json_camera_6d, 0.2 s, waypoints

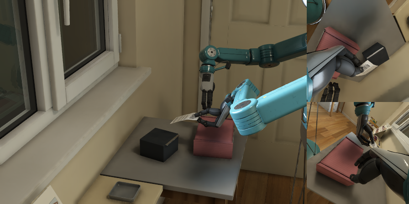R 237 14 1912, 9 93 37, -30 38 -87, 32, tips 15 23 124, 21 69 125, 4 70 125. L 173 58 1742, -92 -2 40, -13 -93 -35, 0, tips 15 -40 124, 22 -51 125, 4 -53 125. Base. Camera 890, 0 -92 -39
{"right": {"position": [0.237, 0.014, 1.912], "rotation": [0.949, 0.037, -0.314, -0.304, 0.377, -0.875], "gripper": 0.032, "thumb": [0.015, 0.023, 0.124], "index": [0.021, 0.069, 0.125], "middle": [0.004, 0.070, 0.125]}, "left": {"position": [0.173, 0.058, 1.742], "rotation": [-0.378, 0.373, -0.848, -0.132, -0.928, -0.349], "gripper": 0.000, "thumb": [0.015, -0.040, 0.124], "index": [0.022, -0.051, 0.125], "middle": [0.004, -0.053, 0.125]}, "base": [0.000, 0.000, 0.000]}

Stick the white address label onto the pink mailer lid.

{"right": {"position": [0.237, 0.014, 1.912], "rotation": [0.949, 0.038, -0.314, -0.305, 0.376, -0.875], "gripper": 0.033, "thumb": [0.015, 0.023, 0.124], "index": [0.021, 0.070, 0.126], "middle": [0.004, 0.070, 0.125]}, "left": {"position": [0.218, 0.052, 1.763], "rotation": [-0.308, 0.380, -0.872, -0.170, -0.924, -0.343], "gripper": 0.000, "thumb": [0.016, -0.048, 0.121], "index": [0.020, -0.045, 0.123], "middle": [0.004, -0.050, 0.124]}, "base": [0.000, 0.000, 0.000]}
